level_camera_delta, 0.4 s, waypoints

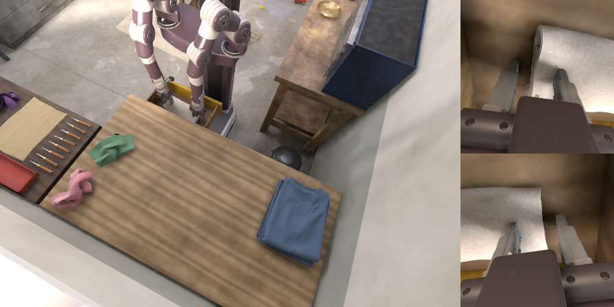R -332 1188 827, 7 100 -1, -90 7 44, 49. L -127 1190 717, -7 100 3, -89 -8 44, 49. Base. Camera 1884, 6 93 36, 100 -7 0

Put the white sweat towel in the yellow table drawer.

R487481506503500506499 L513482494497500494499 B500500500
